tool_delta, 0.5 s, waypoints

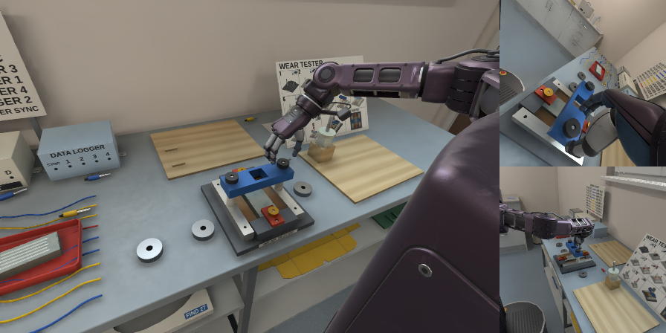R 112 362 522, 0 100 1, -90 1 -44, 53, tips 12 8 104, 20 74 106, 5 74 106, -9 34 56, -18 33 51. Base. Camera 514, 4 61 79, 100 -7 0

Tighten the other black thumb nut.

R500500514500500500487t500506500i500492500m500492500r500500499l500500499 B500500500
